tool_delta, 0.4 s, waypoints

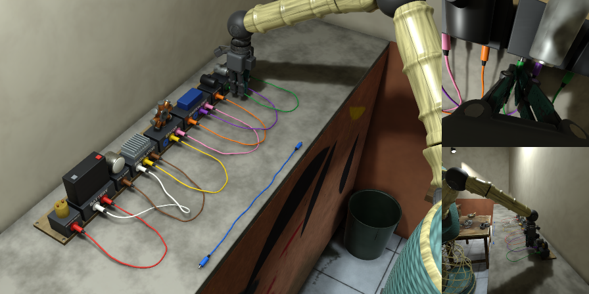R 62 988 1373, -1 100 0, 55 0 84, 10. Base. Camera 2053, 0 67 74, 100 0 0

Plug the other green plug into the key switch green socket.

R516500499500500499490 B500500500
